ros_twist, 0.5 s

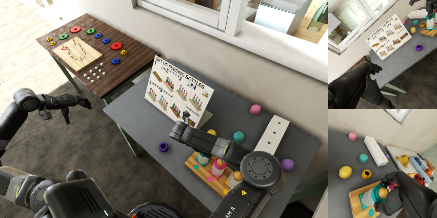R 459 -139 147, 0 0 -100, 36 -93 0, 45, tips 15 15 124, 24 75 125, 6 75 125, -10 43 56, -22 41 51. L 329 434 292, 0 -1 -100, -94 34 0, 96, tips 15 12 123, 21 -106 124, 4 -106 125, -13 -107 122, -28 -104 102. Base. Camera 98 -199 974, 49 33 -81, 45 -89 -10

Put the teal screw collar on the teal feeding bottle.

right_twist: {linear: {x: 0.001, y: -0.001, z: 0.001}, angular: {x: 0.00, y: -0.01, z: -0.34}}
right_gripper: {position: 0.030}
right_thumb: {thumb_x: 0.000, thumb_y: 0.000, thumb_z: 0.000}
right_index: {index_x: 0.000, index_y: 0.000, index_z: 0.000}
right_middle: {middle_x: 0.000, middle_y: 0.000, middle_z: 0.000}
right_ring: {ring_x: 0.000, ring_y: 0.000, ring_z: 0.000}
right_little: {little_x: 0.000, little_y: 0.000, little_z: 0.000}
left_twist: {linear: {x: 0.001, y: 0.000, z: 0.000}, angular: {x: 0.00, y: 0.00, z: 0.00}}
left_gripper: {position: 0.096}
left_thumb: {thumb_x: 0.000, thumb_y: 0.000, thumb_z: 0.000}
left_index: {index_x: 0.000, index_y: 0.000, index_z: 0.000}
left_middle: {middle_x: 0.000, middle_y: 0.000, middle_z: 0.000}
left_ring: {ring_x: 0.000, ring_y: 0.000, ring_z: 0.000}
left_little: {little_x: 0.000, little_y: 0.000, little_z: 0.000}
cmd_vel: {linear: {x: 0.000, y: 0.000}, angular: {z: 0.000}}
